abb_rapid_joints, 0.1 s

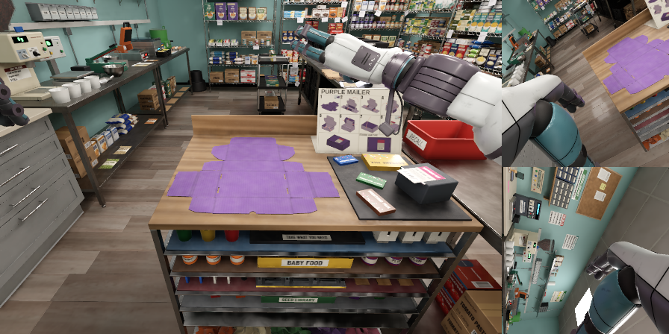R joints 108 60 -68 109 16 -5 10, 854 -168 432, 98 18 -9, -11 87 49, 119, tips 21 -14 152, 30 130 154, 6 130 154. L joints 95 74 -21 129 85 -107 46, 522 368 385, 0 -1 -100, -100 0 0, 119, tips 21 14 152, 30 -130 154, 6 -130 154. Torso joints 437. Base. Head 0 31. Camera 226 0 514, 85 0 -52, 0 -100 0
T_ROB_R: MoveAbsJ [107.7,60.1,-68.3,108.7,16.0,-4.7,9.7], vmax, fine, tool0;
T_ROB_R: g_MoveTo 119.0;
T_ROB_R: Set_thumb [21.4,-13.7,151.9];
T_ROB_R: Set_index [29.9,129.7,153.6];
T_ROB_R: Set_middle [5.8,130.4,154.5];
T_ROB_L: MoveAbsJ [94.9,73.5,-21.4,128.6,85.4,-106.6,45.6], vmax, fine, tool0;
T_ROB_L: g_MoveTo 119.0;
T_ROB_L: Set_thumb [21.5,13.7,151.9];
T_ROB_L: Set_index [29.9,-129.6,153.6];
T_ROB_L: Set_middle [5.8,-130.2,154.5];
Set_torso [437.0];
Set_base [0.0,0.0,0.0];
Set_head [0.0,31.4];

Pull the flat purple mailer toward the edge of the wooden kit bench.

T_ROB_R: MoveAbsJ [106.3,61.8,-69.1,108.5,25.5,-13.2,17.8], vmax, fine, tool0;
T_ROB_R: Set_thumb [21.2,-13.5,151.9];
T_ROB_R: Set_index [30.0,129.5,153.6];
T_ROB_R: Set_middle [5.7,130.2,154.5];
Set_base [0.1,-0.1,0.0];
